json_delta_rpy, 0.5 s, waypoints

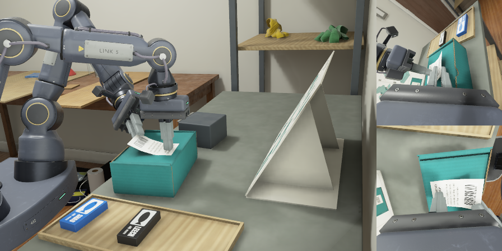R 533 20 893, 0 1 -100, -100 2 0, 0. L 444 46 910, 52 -76 -39, -59 1 -81, 8. Base. Camera 820 -832 1237, -25 92 -31, 97 24 -6

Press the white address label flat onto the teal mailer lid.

{"right": {"position": {"x": -0.2, "y": -0.9, "z": -6.1}, "rotation": {"roll": -0.2, "pitch": 0.2, "yaw": -0.5}, "grip": 0.01}, "left": {"position": {"x": -8.3, "y": 12.3, "z": 3.5}, "rotation": {"roll": -0.1, "pitch": 0.1, "yaw": 0.0}, "grip": 0.17}}
